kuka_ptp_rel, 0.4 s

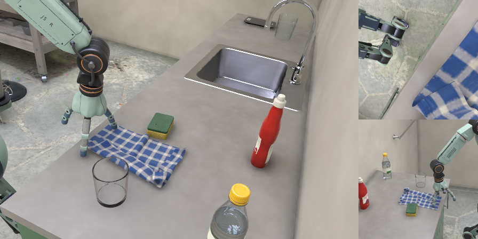R joints -30 9 119 -1 51 30, 289 191 929, -16 -1 -99, 99 1 -16, 142, tips 0 -82 147, 76 43 145, -71 41 147. Torso joints 218. Camera 759 -344 1469, -28 78 -56, 91 40 11

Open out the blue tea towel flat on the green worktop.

PTP_REL {A1 -0.10, A2 -0.86, A3 -0.38, A4 0.03, A5 1.22, A6 0.05}
GRIP(131.0)
SET_thumb({thumb_x 0.0, thumb_y 11.9, thumb_z -0.1})
SET_index({index_x -13.3, index_y -7.0, index_z 1.3})
SET_middle({middle_x 10.8, middle_y -6.0, middle_z -0.1})
